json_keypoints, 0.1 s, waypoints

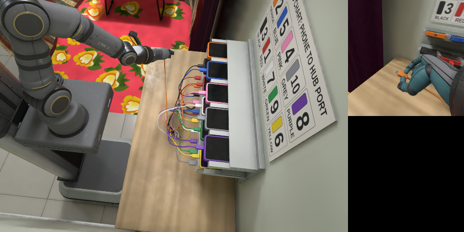R 386 317 146, 9 61 -78, 99 4 15, 4, tips 15 27 91, 16 48 92, 6 37 54. Base. Camera 459 -325 832, -1 46 -89, 99 10 4
{"arm": {"points": [375.1, 243.1, 239.9, 374.5, 316.2, 144.0, 397.8, 317.1, 147.4], "thumb": [15.3, 26.5, 90.6], "index": [15.8, 48.0, 91.9], "middle": [5.7, 37.3, 54.2]}, "base": [0.0, 0.0, 0.000]}

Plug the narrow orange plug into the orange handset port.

{"arm": {"points": [364.2, 243.1, 250.4, 404.2, 314.0, 161.7, 422.8, 307.6, 167.3], "thumb": [16.6, 32.5, 87.6], "index": [16.3, 43.1, 88.6], "middle": [5.7, 37.3, 54.1]}, "base": [0.9, 0.3, 0.000]}
